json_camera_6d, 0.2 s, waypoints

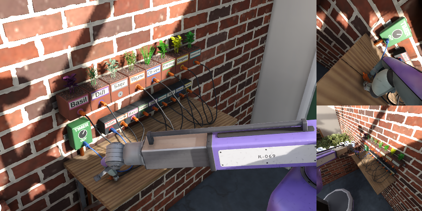R -169 275 1193, 22 76 61, -59 -39 70, 0, tips 16 39 121, 16 63 122, 7 33 76, -8 29 69, -16 30 59. Base. Camera 878, 0 -85 -53
{"arm": {"position": [-0.169, 0.275, 1.193], "rotation": [-0.775, 0.519, -0.361, -0.592, -0.395, 0.703], "gripper": 0.000, "thumb": [0.016, 0.039, 0.121], "index": [0.016, 0.063, 0.122], "middle": [0.007, 0.033, 0.076], "ring": [-0.008, 0.029, 0.069], "little": [-0.016, 0.030, 0.059]}, "base": [0.000, 0.000, 0.000]}

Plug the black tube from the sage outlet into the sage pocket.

{"arm": {"position": [-0.167, 0.275, 1.195], "rotation": [-0.799, 0.255, -0.544, -0.600, -0.392, 0.698], "gripper": 0.000, "thumb": [0.017, 0.050, 0.117], "index": [0.017, 0.052, 0.119], "middle": [0.007, 0.032, 0.072], "ring": [-0.008, 0.028, 0.065], "little": [-0.016, 0.031, 0.058]}, "base": [0.000, 0.000, 0.000]}
